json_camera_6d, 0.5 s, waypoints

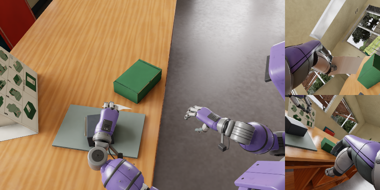R 209 118 1071, -36 32 88, -58 -81 6, 50, tips 14 14 125, 21 79 126, 4 80 125, -13 80 122. L -123 54 1025, -10 -39 91, -35 88 34, 0, tips 15 -41 124, 21 -54 125, 4 -50 125, -12 -48 122. Base. Camera 1737, 2 -68 -73
{"right": {"position": [0.209, 0.118, 1.071], "rotation": [-0.728, 0.491, -0.478, -0.584, -0.810, 0.057], "gripper": 0.050, "thumb": [0.014, 0.014, 0.125], "index": [0.021, 0.079, 0.126], "middle": [0.004, 0.080, 0.125], "ring": [-0.013, 0.080, 0.122]}, "left": {"position": [-0.123, 0.054, 1.025], "rotation": [0.933, 0.282, 0.224, -0.345, 0.876, 0.336], "gripper": 0.000, "thumb": [0.015, -0.041, 0.124], "index": [0.021, -0.054, 0.125], "middle": [0.004, -0.050, 0.125], "ring": [-0.012, -0.048, 0.122]}, "base": [0.000, 0.000, 0.000]}

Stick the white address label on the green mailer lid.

{"right": {"position": [0.209, 0.118, 1.071], "rotation": [-0.728, 0.492, -0.478, -0.584, -0.810, 0.057], "gripper": 0.051, "thumb": [0.015, 0.015, 0.124], "index": [0.021, 0.080, 0.126], "middle": [0.004, 0.079, 0.126], "ring": [-0.013, 0.080, 0.122]}, "left": {"position": [-0.123, 0.055, 1.026], "rotation": [0.933, 0.282, 0.224, -0.345, 0.877, 0.335], "gripper": 0.000, "thumb": [0.015, -0.048, 0.121], "index": [0.021, -0.049, 0.123], "middle": [0.005, -0.045, 0.122], "ring": [-0.012, -0.048, 0.122]}, "base": [0.051, -0.084, 0.081]}
